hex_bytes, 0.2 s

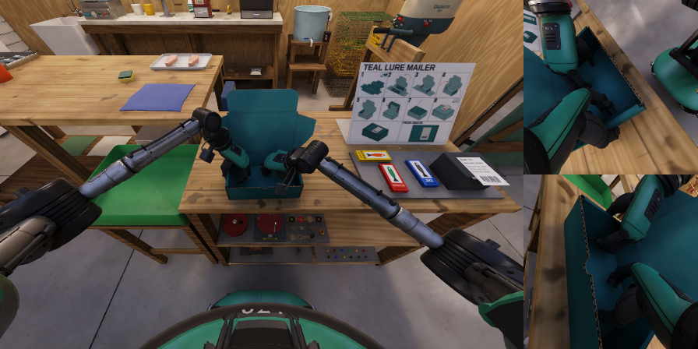R 48 477 381, 11 98 19, -79 -3 62, 53, tips 15 13 125, 24 81 126, 6 81 125, -10 40 66, -21 39 59. L -99 466 371, -31 95 -2, -95 -31 -4, 23, tips 15 -29 123, 23 -67 124, 6 -69 124, -10 -41 60, -22 -41 54. Base. Head 0 46. Camera 496, 0 77 64, 100 0 0

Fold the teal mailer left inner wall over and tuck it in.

8008008008008008009AA800800800800800800800800800800800800800800800800800800800800800FFF8087CE7F17FC81C7EF80681E7F17F48027EC7FE8007F4800800800800800
